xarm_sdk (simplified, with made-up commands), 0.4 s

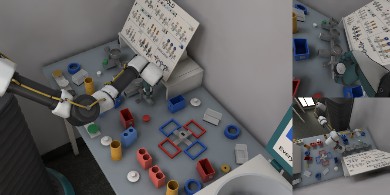R 457 -547 94, -1 0 -100, 93 36 -1, 48, tips 15 15 124, 24 78 126, 7 78 126, -10 40 66, -22 39 59. Base. Camera -514 -887 1186, 63 23 -74, 34 -94 0
arm.set_servo_cartesian([456.8, -547.1, 94.4, -179.6, -0.1, 111.3])
arm.set_gripper_position(423)
arm.move_thumb(15.1, 15.4, 124.4)
arm.move_index(24.1, 78.0, 125.5)
arm.move_middle(6.5, 78.3, 125.5)
arm.move_ring(-9.6, 40.0, 65.9)
arm.move_little(-21.5, 39.3, 59.4)
base.move(0.0, 0.0, 0.0)

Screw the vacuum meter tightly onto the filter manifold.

arm.set_servo_cartesian([458.0, -546.1, 94.1, -179.8, -0.2, 126.7])
arm.set_gripper_position(422)
arm.move_thumb(15.0, 15.5, 124.4)
arm.move_index(24.1, 78.7, 125.6)
arm.move_middle(6.6, 78.1, 125.5)
arm.move_little(-21.4, 39.4, 59.5)
